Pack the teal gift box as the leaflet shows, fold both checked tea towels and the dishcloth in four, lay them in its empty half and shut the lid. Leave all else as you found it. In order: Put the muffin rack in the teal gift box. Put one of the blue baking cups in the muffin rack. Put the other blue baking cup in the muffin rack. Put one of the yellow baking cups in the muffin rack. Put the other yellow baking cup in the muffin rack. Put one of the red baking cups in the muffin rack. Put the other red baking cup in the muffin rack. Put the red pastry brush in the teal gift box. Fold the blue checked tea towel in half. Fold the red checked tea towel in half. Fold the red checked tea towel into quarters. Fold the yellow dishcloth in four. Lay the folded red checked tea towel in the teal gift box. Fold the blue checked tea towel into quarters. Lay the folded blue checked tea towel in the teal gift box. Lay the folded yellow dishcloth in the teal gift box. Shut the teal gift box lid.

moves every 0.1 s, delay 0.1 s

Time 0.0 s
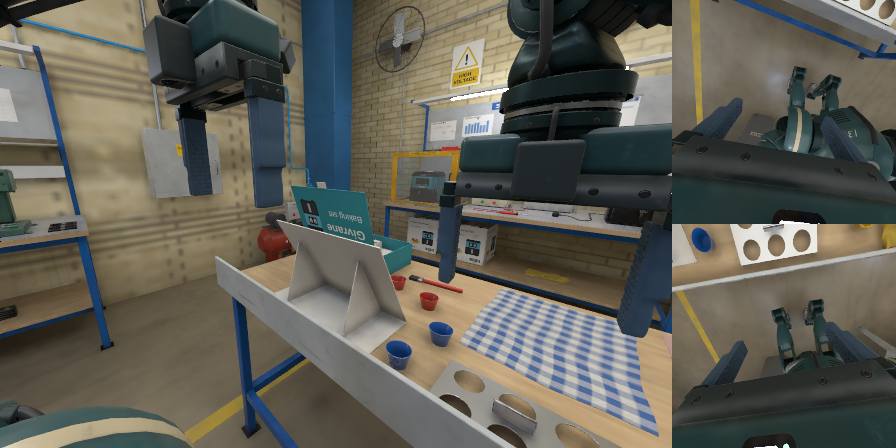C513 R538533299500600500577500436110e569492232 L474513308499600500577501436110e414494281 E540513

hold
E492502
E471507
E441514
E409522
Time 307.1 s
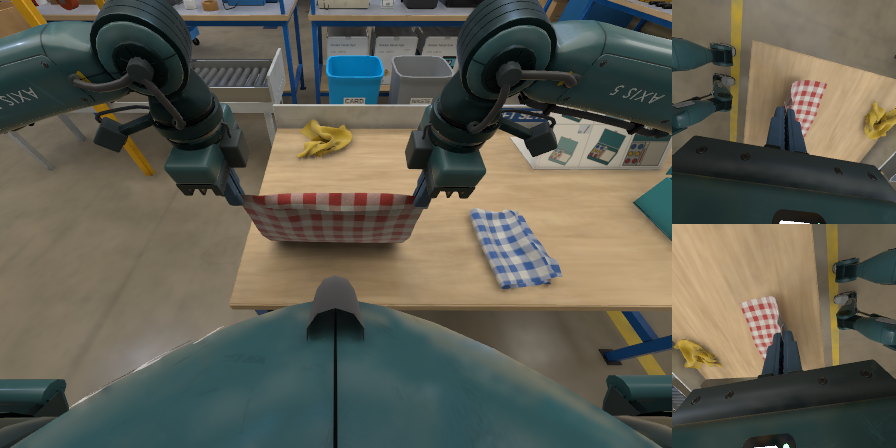C551 R531575317499599515500515401002e605534295 L458575317499599516500484599002e388536289 E500552

R502467494503499500500 L503467493503500500500e502476498
R503468493503499500500 L503467493503500500500e503471496
R504468492503500500500e503476491 L504467492504500500500e504474496
R504468492503500500500e504472488 L505468492503500500500e504472495
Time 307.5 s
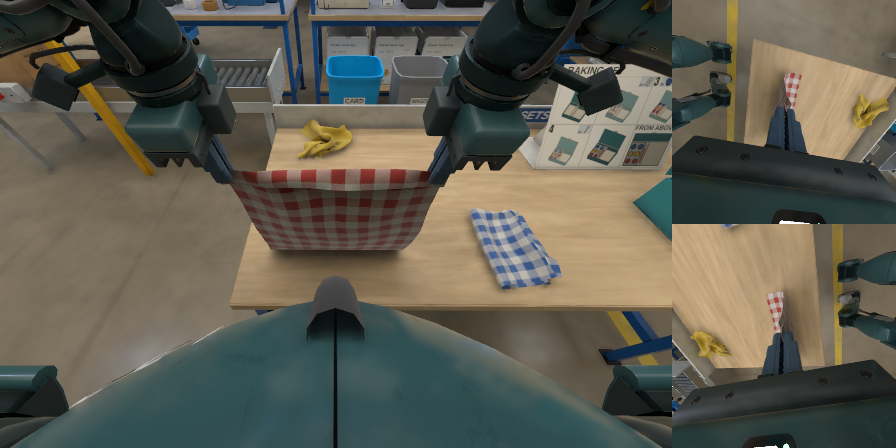C551 R532561314499598521501521402002e605526294 L460560314499598521500479598002e389526288 E500552

R504469492503500500500e503476488 L505469492503500500500e505473495
R504476493503500500500e503481489 L504476493e504480495
R503483495e503484489 L502484495502500500500e503485495
R501491498e502490493 L501492498e501491496
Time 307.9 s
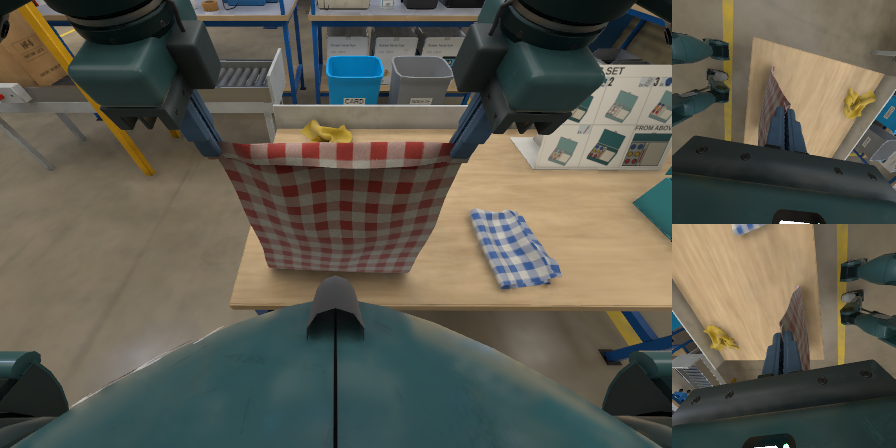C551 R534547311499597526501526403002e607514288 L462547310499597525499475597002e391514285 E500552

R500498499
hold
L500500500
R500500500
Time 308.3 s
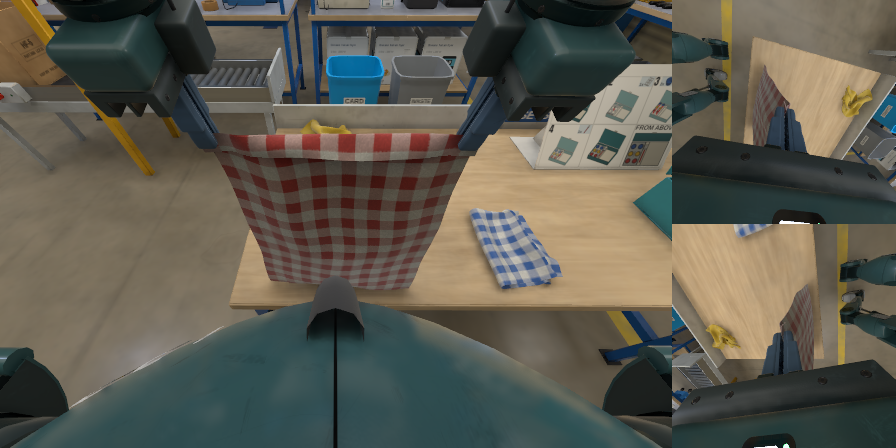C551 R535546310499597526501526403002e607513287 L462545310499597526500474597002e391513285 E500552

hold
hold
hold
hold
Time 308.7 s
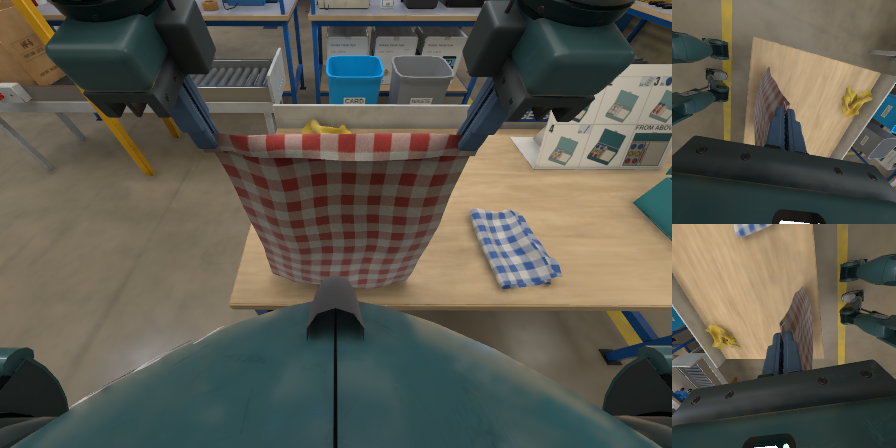C551 R535546310499597526501526403002e607513287 L462545310499597526500474597002e391513285 E500552

hold
hold
hold
hold
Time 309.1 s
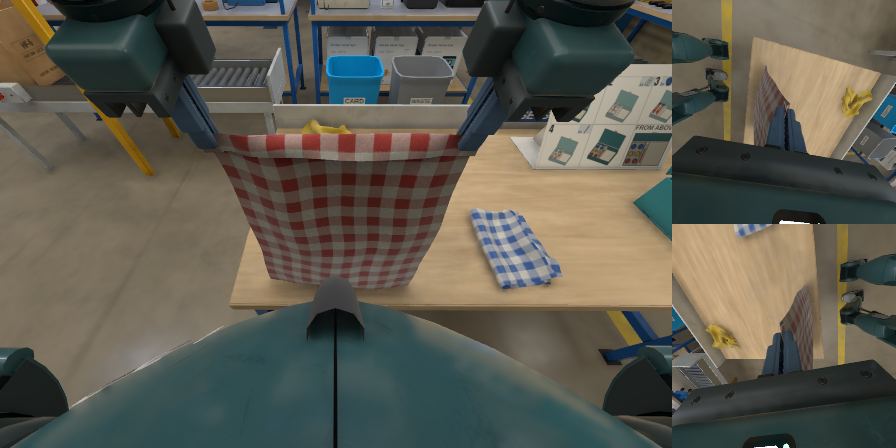C551 R535546310499597526501526403002e607513287 L462545310499597526500474597002e391513285 E500552

hold
hold
hold
hold
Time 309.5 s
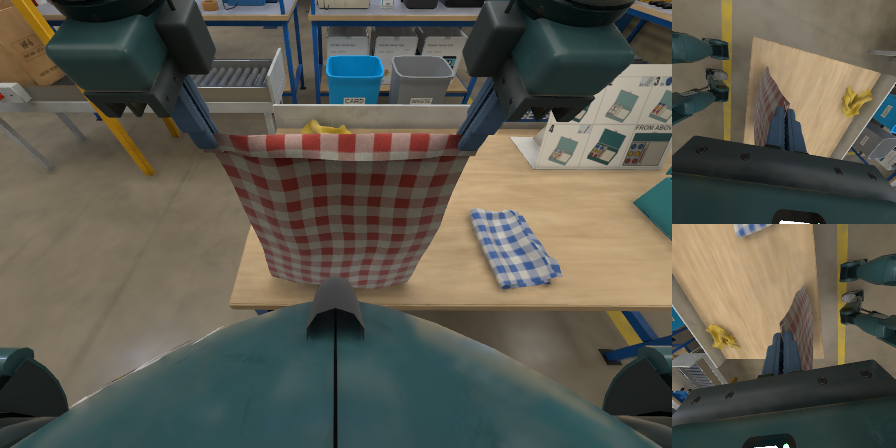C551 R535546310499597526501526403002e607513287 L462545310499597526500474597002e391513285 E500552

hold
hold
hold
hold
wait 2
